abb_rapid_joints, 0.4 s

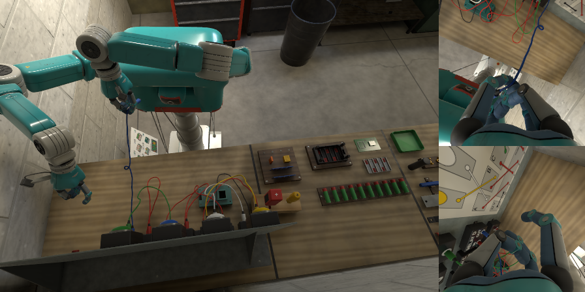R joints 112 63 -89 95 -92 78 68, 571 -248 1158, 50 -10 -86, -84 18 -51, 0, tips 0 22 80, 29 0 123, 0 -8 98, -30 0 123. L joints 137 17 -70 73 -64 103 77, 319 -94 1263, 27 6 -96, 94 -23 25, 0, tips 0 -22 80, 5 0 122, 0 8 97, -5 0 121. Torso joints 443. Base. Camera 712 187 1860, -42 1 -91, 0 100 1
T_ROB_R: MoveAbsJ [111.9,62.7,-89.0,95.0,-92.0,77.8,68.5], vmax, fine, tool0;
T_ROB_R: g_MoveTo 0.0;
T_ROB_R: Set_thumb [0.0,22.0,79.9];
T_ROB_R: Set_index [29.4,0.0,122.7];
T_ROB_R: Set_middle [0.0,-7.6,97.7];
T_ROB_R: Set_ring [-29.7,0.0,123.3];
T_ROB_L: MoveAbsJ [136.9,17.0,-69.5,73.1,-63.9,102.6,76.7], vmax, fine, tool0;
T_ROB_L: g_MoveTo 0.0;
T_ROB_L: Set_thumb [0.0,-22.1,79.8];
T_ROB_L: Set_index [5.3,0.0,121.5];
T_ROB_L: Set_middle [0.0,7.7,97.5];
T_ROB_L: Set_ring [-5.2,0.0,121.4];
Set_torso [443.1];
Set_base [0.0,0.0,0.0];

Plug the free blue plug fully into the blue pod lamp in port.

T_ROB_R: MoveAbsJ [112.0,62.7,-89.0,95.0,-92.0,77.9,68.5], vmax, fine, tool0;
T_ROB_R: Set_thumb [0.0,23.9,84.5];
T_ROB_R: Set_index [29.5,0.0,122.7];
T_ROB_R: Set_middle [0.0,-16.5,87.1];
T_ROB_R: Set_ring [-30.1,0.0,123.2];
T_ROB_L: MoveAbsJ [139.2,17.1,-71.4,72.1,-61.9,102.7,74.4], vmax, fine, tool0;
T_ROB_L: Set_thumb [0.0,-23.4,85.1];
T_ROB_L: Set_index [2.4,0.0,120.0];
T_ROB_L: Set_middle [0.0,16.7,86.7];
T_ROB_L: Set_ring [-2.4,0.0,120.3];
Set_base [0.1,0.0,0.0];
